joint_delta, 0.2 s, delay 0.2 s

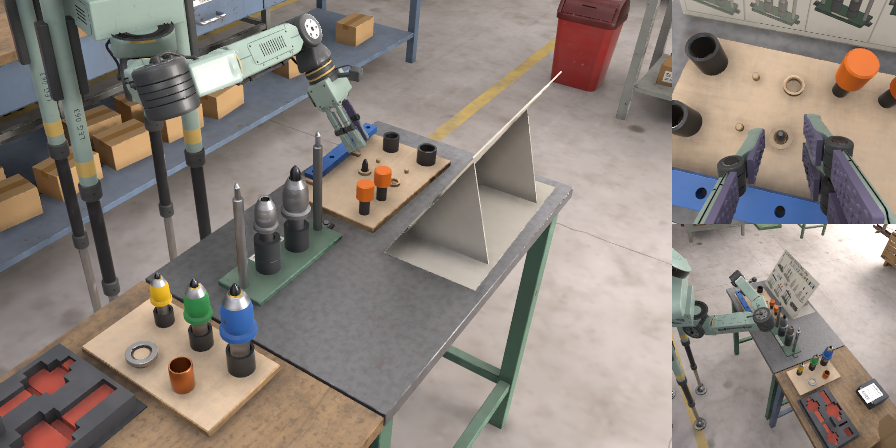R joints 23 108 -78 134 -102 82 85, 563 314 901, 47 28 -84, 52 -86 1, 33. Torso joints 583. Base. Camera 1595 -533 1633, -64 49 -59, 60 80 2

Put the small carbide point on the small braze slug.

R498495497497500495493500 B500500500
